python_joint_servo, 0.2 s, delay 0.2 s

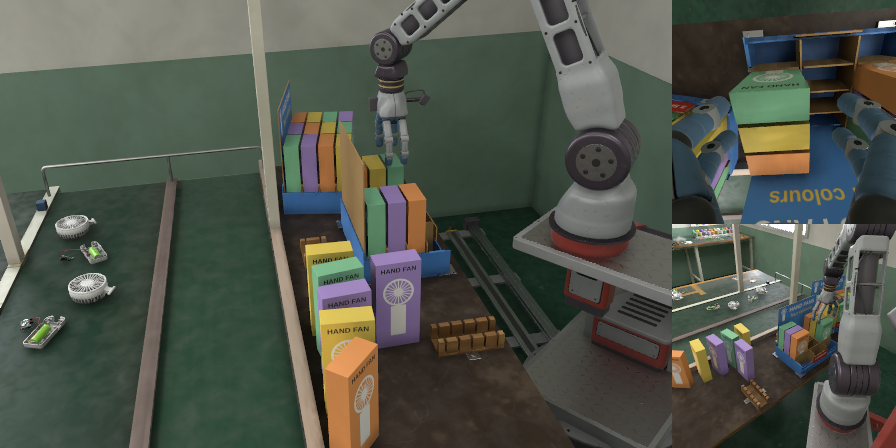R joints 78 19 113 0 49 -129, 394 -470 229, 0 0 -100, 62 78 0, 98, tips 18 -57 146, 18 57 147, -18 57 147, -18 -57 146. Torso joints 381. Base. Camera 1546 492 834, -62 -63 -47, -70 72 -4
arm.servo_j([1.358, 0.326, 1.970, 0.000, 0.848, -2.257])
arm.gripper.move(0.098)
arm.move_thumb(0.018, -0.057, 0.146)
arm.move_index(0.018, 0.057, 0.147)
arm.move_middle(-0.018, 0.057, 0.147)
arm.move_ring(-0.018, -0.057, 0.146)
torso.move(0.381)
base.move(0.000, 0.000, 0.000)

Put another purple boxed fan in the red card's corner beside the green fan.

arm.servo_j([1.170, 0.231, 2.073, 0.002, 0.839, -1.825])
arm.gripper.move(0.099)
arm.move_thumb(0.018, -0.058, 0.146)
arm.move_middle(-0.018, 0.058, 0.147)
arm.move_ring(-0.018, -0.058, 0.146)
